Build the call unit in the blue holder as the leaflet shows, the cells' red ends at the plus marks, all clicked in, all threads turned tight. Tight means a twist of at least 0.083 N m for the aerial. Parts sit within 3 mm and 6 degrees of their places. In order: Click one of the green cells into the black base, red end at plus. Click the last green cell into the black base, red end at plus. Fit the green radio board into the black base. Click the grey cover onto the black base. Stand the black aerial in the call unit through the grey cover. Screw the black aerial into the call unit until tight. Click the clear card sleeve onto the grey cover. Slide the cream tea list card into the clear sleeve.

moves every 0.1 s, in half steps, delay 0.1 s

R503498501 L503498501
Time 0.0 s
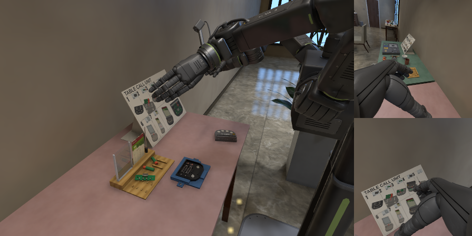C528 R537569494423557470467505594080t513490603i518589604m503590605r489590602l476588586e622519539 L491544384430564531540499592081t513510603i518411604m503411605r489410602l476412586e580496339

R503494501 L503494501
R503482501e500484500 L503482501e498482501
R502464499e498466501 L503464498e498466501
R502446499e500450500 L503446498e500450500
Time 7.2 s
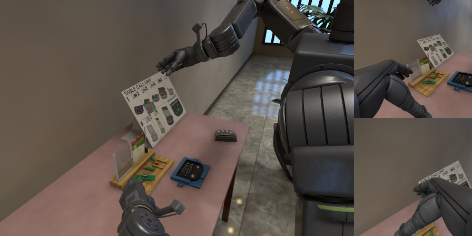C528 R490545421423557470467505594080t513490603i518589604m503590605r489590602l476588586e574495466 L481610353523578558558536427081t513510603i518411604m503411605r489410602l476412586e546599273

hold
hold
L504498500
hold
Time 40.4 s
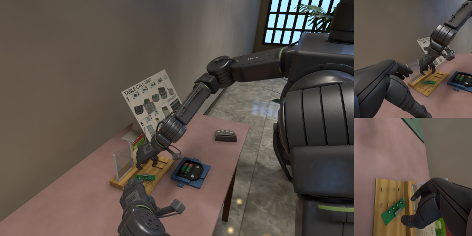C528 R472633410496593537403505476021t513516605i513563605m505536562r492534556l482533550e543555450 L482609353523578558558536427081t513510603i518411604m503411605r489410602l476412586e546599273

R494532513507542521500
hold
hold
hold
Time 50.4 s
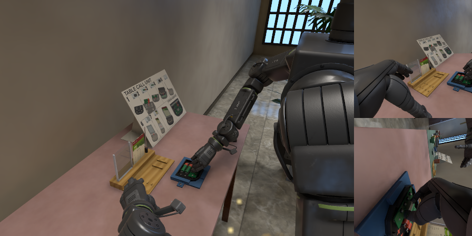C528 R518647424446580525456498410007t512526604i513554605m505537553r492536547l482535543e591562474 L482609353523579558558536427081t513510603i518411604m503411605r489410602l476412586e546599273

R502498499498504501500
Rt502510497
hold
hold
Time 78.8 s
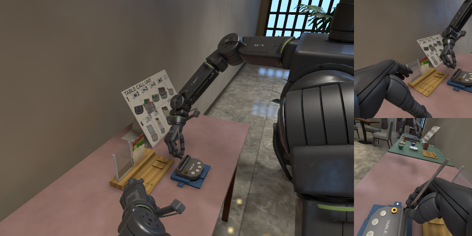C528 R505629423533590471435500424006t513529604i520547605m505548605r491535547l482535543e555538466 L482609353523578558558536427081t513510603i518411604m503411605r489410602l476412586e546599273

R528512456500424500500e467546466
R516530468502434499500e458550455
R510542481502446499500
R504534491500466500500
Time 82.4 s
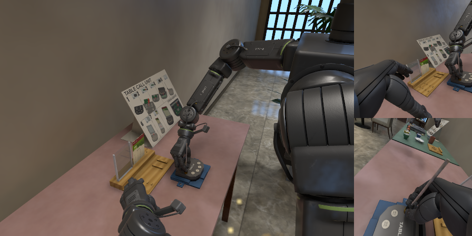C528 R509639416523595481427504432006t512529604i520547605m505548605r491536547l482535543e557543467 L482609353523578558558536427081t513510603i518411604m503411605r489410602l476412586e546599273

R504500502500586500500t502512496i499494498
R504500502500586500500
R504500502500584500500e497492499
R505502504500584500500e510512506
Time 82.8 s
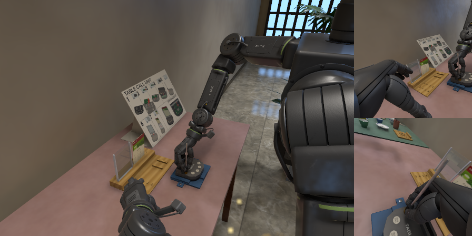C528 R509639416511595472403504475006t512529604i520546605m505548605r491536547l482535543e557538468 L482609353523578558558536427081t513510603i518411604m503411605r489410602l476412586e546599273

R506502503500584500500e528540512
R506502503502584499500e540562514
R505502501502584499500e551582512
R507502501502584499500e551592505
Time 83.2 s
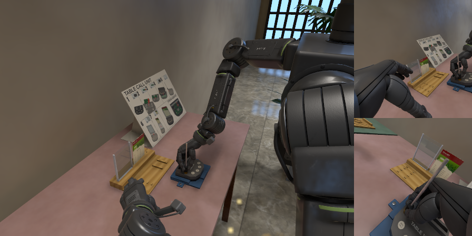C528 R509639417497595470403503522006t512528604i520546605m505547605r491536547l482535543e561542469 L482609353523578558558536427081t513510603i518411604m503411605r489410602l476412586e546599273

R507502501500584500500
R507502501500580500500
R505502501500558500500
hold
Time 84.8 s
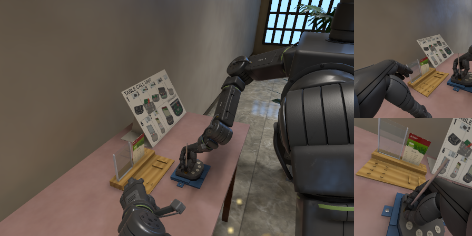C528 R509640417482596477429504570013t512525604i520550605m505551605r491536547l482535543e566559467 L482609353523578558558536427081t513510603i518411604m503411605r489410602l476412586e546599273

Rt500501500r500498505l500499504
Rt500501500r500499503l500499503
R501498502r500500506l500500502
R503496501498496504500l500500501
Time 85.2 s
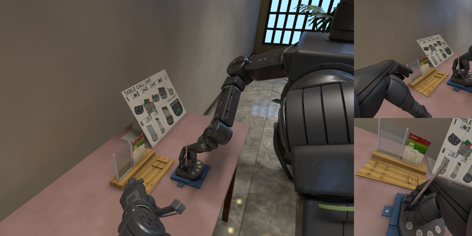C528 R509640417482595476429504570016t513525604i520553605m505554605r491534551l482533546e566559467 L482609353523578558558536427081t513510603i518411604m503411605r489410602l476412586e546599273

R504492500487474514500l500500501
R506490499479446524500r500500502l500500501e574488536
R508492502480424521500l500500501
R506494503486412512500l501500501
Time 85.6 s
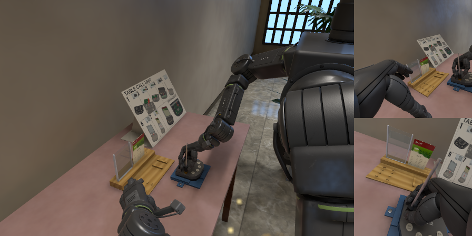C528 R509638416479592466417502556016t512525604i520554605m505554605r492534555l481533547e571558470 L482609353523578558558536427081t513510603i518411604m503411605r489410602l476412586e546599273

R502496503494408506500l501500501
R497498502498406501500l500500501
R494498501498406501500l500500501
R494496501500408500500l500500501
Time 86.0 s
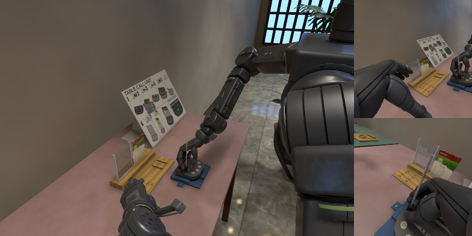C528 R510638416497590457400500508016t512525604i520554605m505554605r492534556l482533549e575552474 L482609353523579558558536427081t513510603i518411604m503411605r489410602l476412586e546599273

R497496502500408500500e435466479
R497496502500408500500
R498500501502408499500l500500501
R497498499502408499500
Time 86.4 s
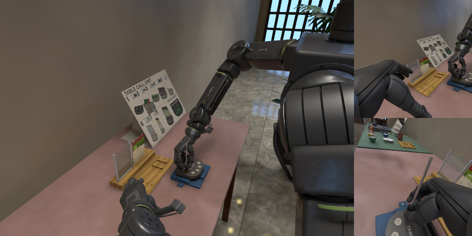C528 R509638417519590461410500456016t512525604i520554605m505554605r492534556l482533549e566545471 L482609353523579558558536427081t513510603i518411604m503411605r489410602l476412586e546599273

R496498498500408500500e439522459
R497498495500408500500
R500500496499408498500
R500498496501408497500e440534440
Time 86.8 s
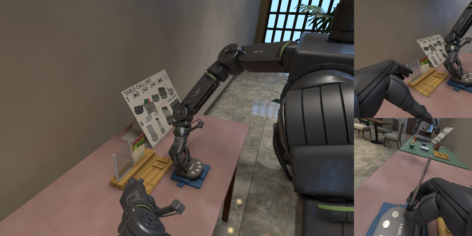C528 R509638417536590476444500417016t512525604i520554605m505554605r492534556l482533550e556547465 L482609353523579558558536427081t513510603i518411604m503411605r489410602l476412586e546599273

R501500493502408499500
R501500493502414499500
R501500495500438500500
hold
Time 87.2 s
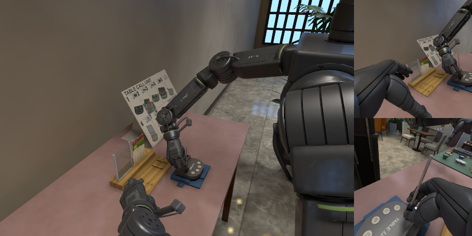C528 R509638417543590497492500400016t512525604i520554605m505554605r492534556l482533550e546552455 L482609353523579558558536427081t513510603i518411604m503411605r489410602l476412586e546599273

hold
hold
hold
hold
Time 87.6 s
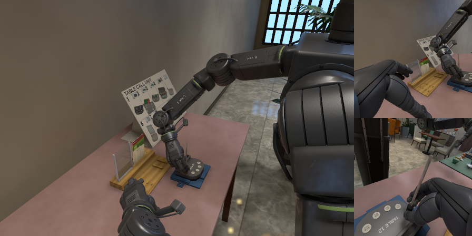C528 R509638417544590501501500400016t512525604i520554605m505554605r492534556l482533550e543553451 L482609353523578558558536427081t513510603i518411604m503411605r489410602l476412586e547599273

Rt500504500i500494500m500496500
hold
Rt500504500i500494500m500496500
Rt500504500i499494499m500496500
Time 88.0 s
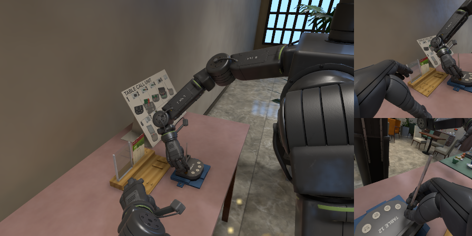C528 R509638417544590501501500400009t513528604i520549606m505551605r492534556l482533550e543553451 L482609353523578558558536427081t513510603i518411604m503411605r489410602l476412586e547599273

Rt500499500i500494500m500499500
Rt500501500i499498500
Rt501507498i499497499m500497499r500500499l501500499
Rt501513496i498495497m500495497r500500497l501500498
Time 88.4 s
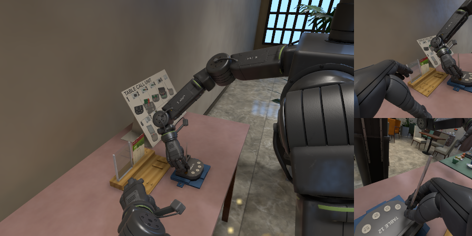C528 R509638416544590501501500400008t512527605i520546606m505550605r492534556l482533550e543553451 L482609352523578558558536427081t513510603i518411604m503411605r489410602l476412586e546599273

Rt501511497m500495498
Rt501511497i499494498m500494498l501500498
Rr500500498l500500498
Rr500500498
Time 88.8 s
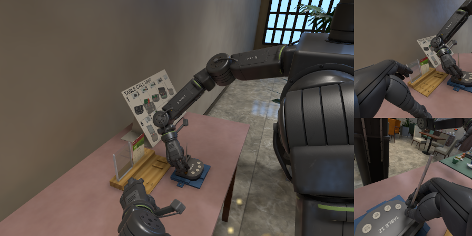C528 R509638417544590501501500400005t513530604i520546606m506550605r492534553l483533548e543553451 L482609353523578558558536427081t513510603i518411604m503411605r489410602l476412586e546599273

Rt501511496m499494497r500500498l500500498
Rr500500498
Rt501512496r500500498l500501498
Ri498494497m500494497r500500498
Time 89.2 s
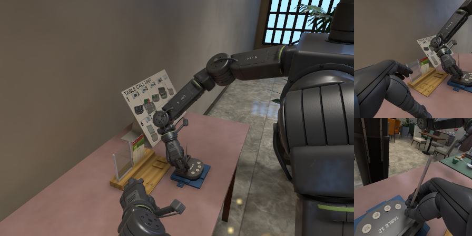C528 R509638417544590501501500400005t513530604i521546606m505549605r492534550l482533546e543553451 L482609353523578558558536427081t513510603i518411604m503411605r489410602l476412586e546599273

R501500502500516500500r500501498l500501498
R502502503500544500500t501512496
R503502505500570500500t501513496
R504502507500584500500t501513495i498493497m499493497r500501499l500501499
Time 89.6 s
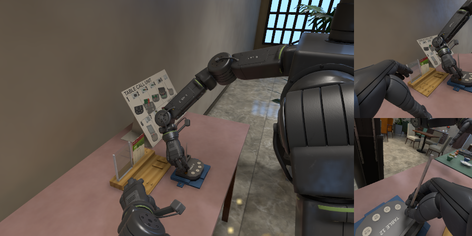C528 R509639416544590495488500401005t513530604i520546605m505549605r492534548l482534544e544553453 L482609352523578558558536427081t513510603i518411604m503411605r489410602l476412586e546599273

R504500507500590500500t501514495m499492497
R506500506500592500500i498492497
R506500506500594500500r500501499
R506500506500594500500
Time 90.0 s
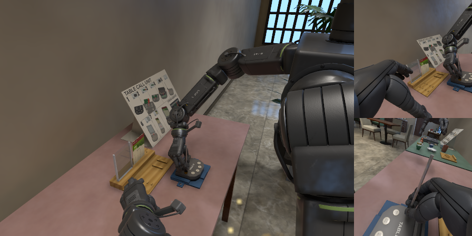C528 R509639417536590475442501419004t513530604i520546605m505549605r492535548l482535543e555551464 L482609353523578558558536427081t513510603i518411604m503411605r489410602l476412586e546599273

R507500505498594501500
R507502505498594501500
R507502505500594500500
R508500502500592500500
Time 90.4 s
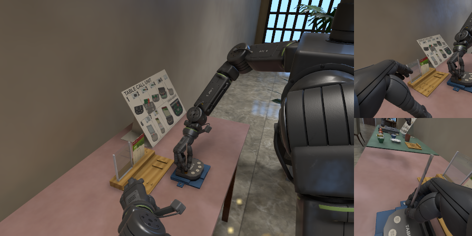C528 R509639417518590460409500460004t513530604i520546605m505549605r492536547l482535543e566548471 L482609353523578558558536427081t513510603i518411604m503411605r489410602l476412586e546599273

R508500502500592500500
R510500501500592500500e537530509
R510502501500594500500e553562504
R512502500500592500500e554578497
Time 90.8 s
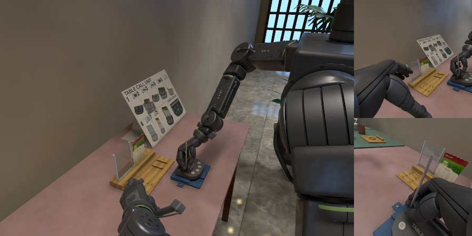C528 R509639416495590456401500511004t513530604i520545605m505549605r492536547l482535543e570547473 L482609353523578558558536427081t513510603i518411604m503411605r489410602l476412586e546599273

R512502500501592497500e533578486
R511502499499592498500e508574474
R508502498500576500500e494560473
R506500499500548500500
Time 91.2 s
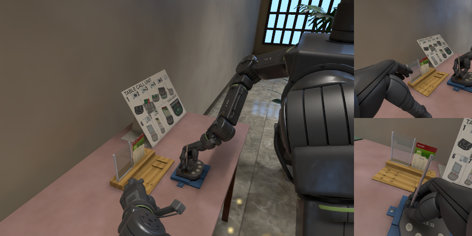C528 R510639416474590465420501560004t513530604i520546605m505549605r492536547l482535543e577559472 L482609352523578558558536427081t513510603i518411604m503411605r489410602l476412586e546599273

Rt499514495i498493498
hold
hold
hold
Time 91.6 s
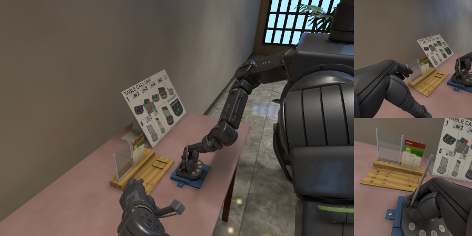C528 R510639416470590469429501571005t513530604i520546606m505549605r492536547l482535543e576564469 L482609352523578558558536427081t513510603i518411604m503411605r489410602l476412586e546599273

Rt499511497i499494498m500494498
Rt500504499i500498499m500498499
Rt500499500i500501500m500501500
Rt500499500i499501500
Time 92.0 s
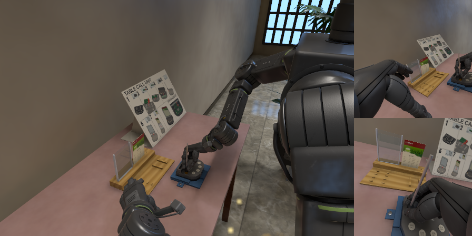C528 R510639416470590469430501571006t513529605i521546606m505549605r492536547l482535543e576564469 L482609353523578558558536427081t513510603i518411604m503411605r489410602l476412586e546599273

R503500501t499498500i499502500m500502500
Rt499498500i499502500m500503500
Rt499495499i500505499m500505500r500499501l500499501
Rt500496500i500507499m500503500r500498503l500500502
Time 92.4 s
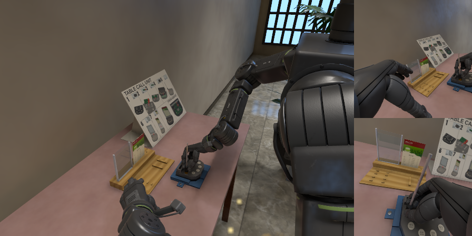C528 R510639417470590469429501571011t513527605i520550606m505552605r492536547l482535543e576564469 L482609353523578558558536427081t513510603i518411604m503411605r489410602l476412586e546599273

Rt500498500i500506499r500499505l500499503
Ri500503500r500499504l501498504
Ri500499500l501498504
Rm501500500r500500502l500500503
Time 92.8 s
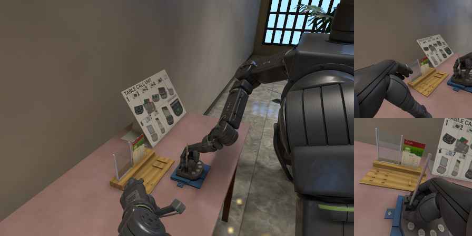C528 R510639417470590469429501571018t513524604i520556605m505554605r492534552l482533546e576564469 L482609353523578558558536427081t513510603i518411604m503411605r489410602l476412586e546599273

R502496499501496502500r500500502l500500502
R500496500501472502500
R498496501500444500500r500500502
R498496504500420500500l500500501e509438527
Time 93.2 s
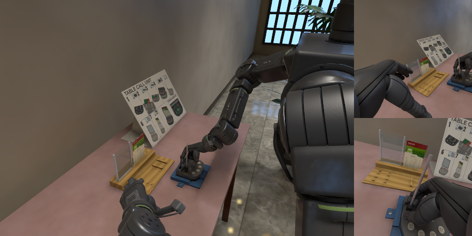C528 R510638416472590467424500565017t513524605i520554605m506554605r492534554l482533549e576563470 L482609353523578558558536427081t513510603i518411604m503411605r489410602l476412586e546599273

R498496504500410500500r500500502
R498496504500408500500
R497498502500408500500
R497498502500408500500
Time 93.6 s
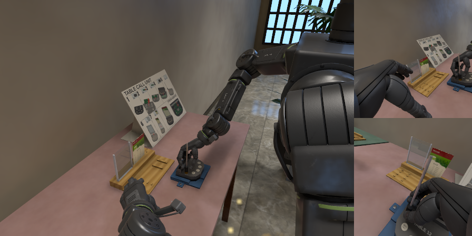C528 R510638417491590458402500521017t513524605i520554605m506554605r492534556l482533550e577554474 L482609353523579558558536427081t513510603i518411604m503411605r489410602l476412586e546599273

R497498502499408498500
R495496503499408498500
R496498500499408498500e431476472
R495498499500408500500
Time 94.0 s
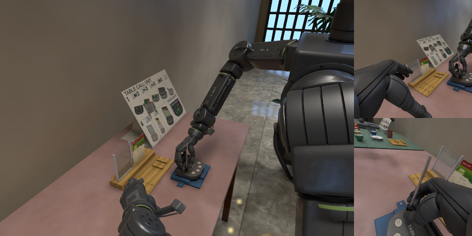C528 R510638417514590458405500469017t513524605i520554605m506554605r492534556l482533550e568546472 L482609353523579558558536427081t513510603i518411604m503411605r489410602l476412586e546599273

R498498497500408500500
R498496497500408500500e442524459
R498498497500408500500e444534454
R500500496502408499500
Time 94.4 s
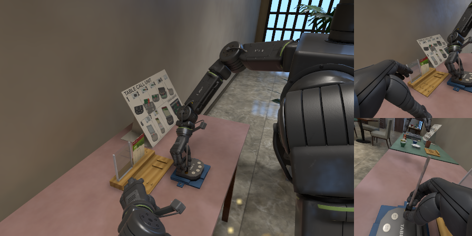C528 R509638417532590471434499425017t513524605i520554605m506554605r492534556l482533550e558545467 L482609353523579558558536427081t513510603i518411604m503411605r489410602l476412586e546599273

R500500496502408499500e438534439
R500500496502408499500
R501500495501414497500
R501500495499438498500
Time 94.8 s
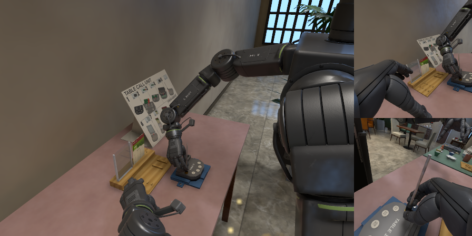C528 R509638417543590492481500402017t513524605i520554605m506554605r492534556l482533550e548551458 L482609353523579558558536427081t513510603i518411604m503411605r489410602l476412586e547599273

hold
R503498498500488500500
R503498501
hold
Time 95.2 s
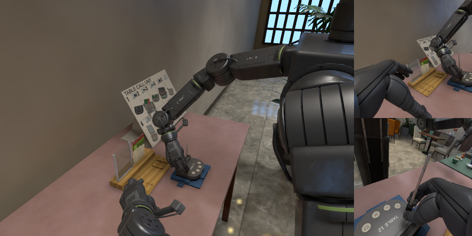C528 R509638417544590500501500400017t513524605i520554605m506554605r492534556l482533550e542553451 L482609352523578558558536427081t513510603i518411604m503411605r489410602l476412586e547599273

hold
Rt500505500i500495500m500495500
hold
Rt500505500i500495500m500495500
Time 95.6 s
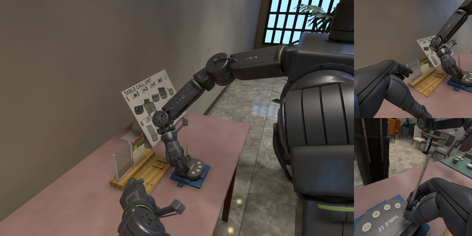C528 R509638417544590501501500400013t513526605i520552606m506552605r492534556l482533550e542553451 L482609353523578558558536427081t513510603i518411604m503411605r489410602l476412586e547599273

Rt500505500i500499500m500499500
Rt500505500
Rt500504499i499497499m499497499
Rt501508497i499493498m499494498r500500498l501500498
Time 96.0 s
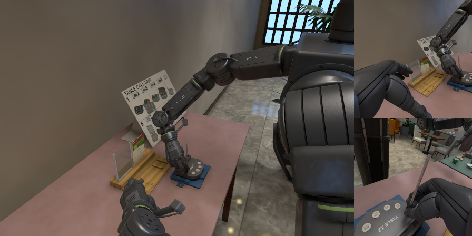C528 R509638417544590501501500400008t513530605i520551606m506551606r492534556l482533550e542553451 L482609353523578558558536427081t513510603i518411604m503411605r489410602l476412586e547599273

Rt501513494i498490497m499491496
Rt501514494r500500497
R503500501t501512496i499492498m500493497l500500498
Rt501510497i499494498m500494498r500500498l500500498
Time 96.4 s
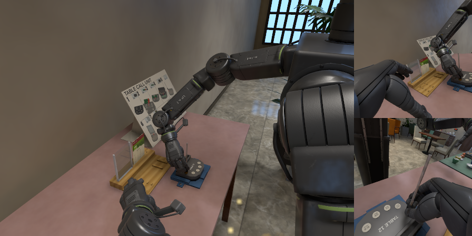C528 R509638417544590501501500400006t513530604i520549605m505549605r492534553l483533548e542553451 L482609352523578558558536427081t513510603i518411604m503411605r489410602l476412586e547599273

Rr500500498
Rr500500498l500500498
Rr500500498
R504500502500516500500
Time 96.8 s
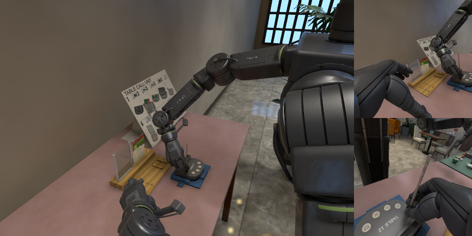C528 R509638417544590501501500400006t513530604i520548606m505549605r492534551l482533546e542553451 L482609352523578558558536427081t513510603i518411604m503411605r489410602l476412586e547599273

R504502502500544500500t501511496r500500498l500501498
R505502504500570500500t501513496i499493498m500493497r500500498
R506502506500584500500t502514495i498493497
R506502506500590500500t502515494m500492496r499501499l500501499
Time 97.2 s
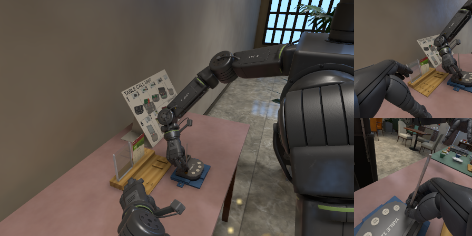C528 R509639417543590490476500403006t512530604i520548606m505549605r492534549l482534544e546552455 L482609353523578558558536427081t513510603i518411604m503411605r489410602l476412586e546599273

R507502505500592500500i498493497
R507502505500594500500t502515495
R509500504500594500500r500501499
R508500502500592500500
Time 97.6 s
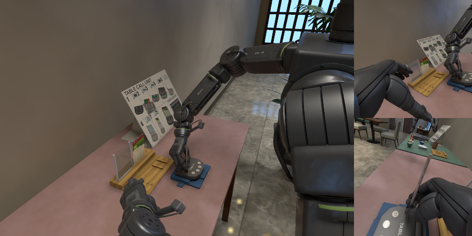C528 R509639417532590470431500427006t512530604i520548605m506549605r491535548l482535543e558549466 L482609353523578558558536427081t513510603i518411604m503411605r489410602l476412586e546599273

R510500501500592500500
R509502500500592500500
R509502500498594501500
R508500498498592501500
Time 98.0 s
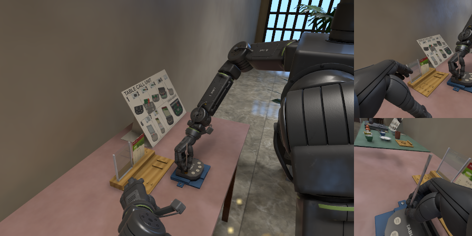C528 R509639417512590458404500472006t512530604i520548605m506549605r492535547l482535543e567546472 L482609353523578558558536427081t513510603i518411604m503411605r489410602l476412586e546599273

R510500497500592500500e534530508
R510500497500592500500e542556501
R510502497502592499500e544572496
R511502496499592498500e531578485
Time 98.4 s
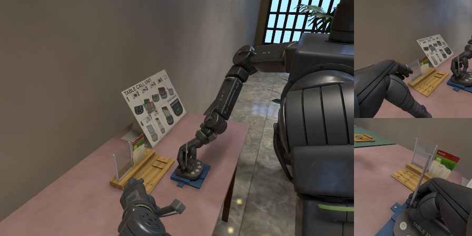C528 R509639417489590457403500524006t512530604i520548605m506549605r492535547l482535543e573550473 L482609353523579558558536427081t513510603i518411604m503411605r489410602l476412586e546599273

R511502496499592498500e508576474
R509502495500576500500e493562472
R507502496500550500500
hold
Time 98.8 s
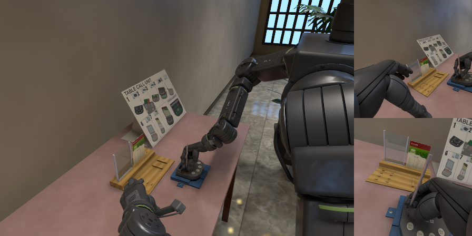C528 R510639416471590467425500567006t512530604i520548605m506549605r492535547l482535543e576561471 L482609353523578558558536427081t513510603i518411604m503411605r489410602l476412586e546599273

Rt504515494r500501499
hold
hold
Rt502511496i499494498m499493497
